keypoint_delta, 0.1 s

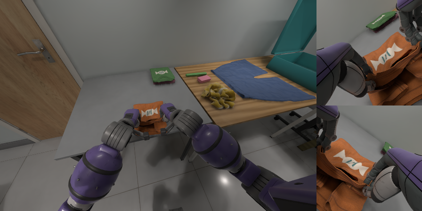R 26 449 329, -13 96 24, -31 -27 91, 2, tips 16 41 123, 20 58 125, 4 59 125, -12 54 121. L -102 451 303, 4 96 27, 4 27 -96, 0, tips 16 -41 122, 21 -57 125, 4 -56 124, -13 -53 122. Base. Head -11 47. Camera 1284, 0 73 68, 100 0 0

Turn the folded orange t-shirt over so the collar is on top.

R500499500499499504502501496t500506498i500495499m500497499r500499500 L500498500500499504500502495t501495498i500505498m500501499r500500500 B500500500 E501500
